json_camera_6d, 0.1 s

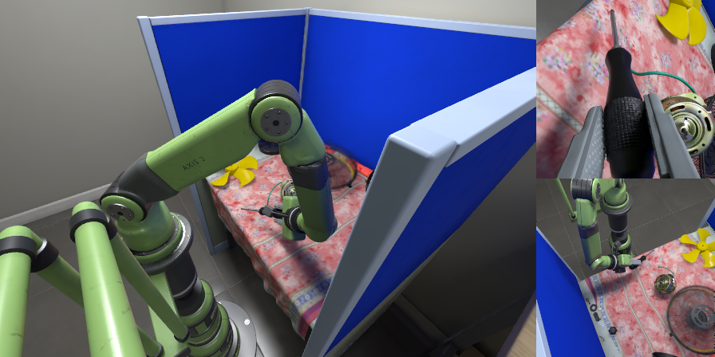R 28 107 702, -35 3 94, 2 -100 4, 31. Camera 646, 0 -76 -65
{"arm": {"position": [0.028, 0.107, 0.702], "rotation": [-0.936, -0.031, -0.352, 0.017, -0.999, 0.042], "gripper": 0.031}}

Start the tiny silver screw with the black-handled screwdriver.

{"arm": {"position": [0.030, 0.093, 0.694], "rotation": [-0.893, 0.311, -0.324, -0.311, -0.949, -0.056], "gripper": 0.001}}
